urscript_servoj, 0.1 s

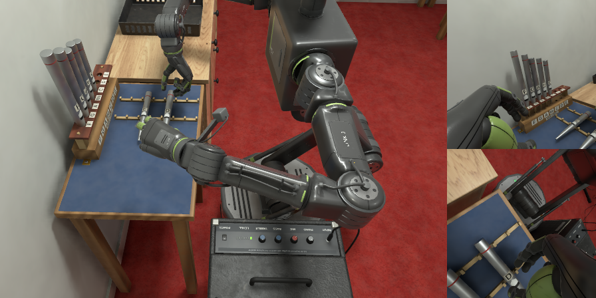R joints 87 30 -86 107 -84 85 69, 427 -48 901, 52 22 -82, -84 -1 -54, 29, tips 15 25 125, 23 68 125, 6 69 125, -9 40 66, -21 39 60. L joints 98 90 -91 113 137 -37 -18, 443 275 1053, 14 -62 -77, -82 36 -44, 36, tips 15 -21 124, 24 -73 125, 6 -72 126, -10 -40 66, -21 -39 59. Torso joints 359. Base. Camera 356 858 1717, -8 -61 -79, -99 11 1
servoj([1.5235, 0.5163, -1.4998, 1.8648, -1.4709, 1.4777, 1.2089]) # right
rq_move(179) # right
set_thumb([0.015, 0.025, 0.125]) # right
set_index([0.023, 0.068, 0.125]) # right
set_middle([0.006, 0.069, 0.125]) # right
set_ring([-0.009, 0.040, 0.066]) # right
set_little([-0.021, 0.039, 0.060]) # right
servoj([1.7018, 1.5721, -1.5853, 1.9650, 2.3873, -0.6531, -0.3186]) # left
rq_move(159) # left
set_thumb([0.015, -0.021, 0.124]) # left
set_index([0.024, -0.073, 0.125]) # left
set_middle([0.006, -0.072, 0.126]) # left
set_ring([-0.010, -0.040, 0.066]) # left
set_little([-0.021, -0.039, 0.059]) # left
set_torso([0.359])
set_base([0.000, 0.000, 0.0000])

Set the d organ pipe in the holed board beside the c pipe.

servoj([1.4577, 0.5598, -1.4888, 1.8800, -1.4635, 1.4062, 1.2307]) # right
rq_move(178) # right
servoj([1.7015, 1.5717, -1.5854, 1.9641, 2.3876, -0.6532, -0.3189]) # left
set_ring([-0.010, -0.040, 0.065]) # left
set_little([-0.022, -0.040, 0.059]) # left
